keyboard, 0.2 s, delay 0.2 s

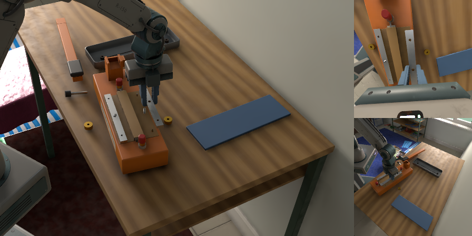R -41 791 930, 1 100 0, 95 -1 32, 17. Base. Camera 909, 3 68 74, 100 -4 0

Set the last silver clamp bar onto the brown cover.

> a1 f12 w1 x17
